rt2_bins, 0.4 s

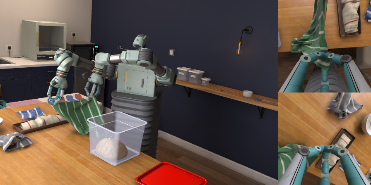R 606 -320 1087, 23 -13 -96, -33 -94 5, 0, tips 0 -9 146, 4 1 143, -6 6 145. L 395 -199 1086, 26 -15 -96, -6 -99 13, 0, tips 0 9 144, 6 0 143, -8 -4 144. Base. Camera 1930 513 1579, -94 -25 -25, -28 96 9

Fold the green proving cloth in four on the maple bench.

0 134 137 171 128 128 126 255 128 128 128 128 128 128 128 128 128 133 135 171 133 130 122 255 128 128 128 128 128 128 128 128 128 128 128 128
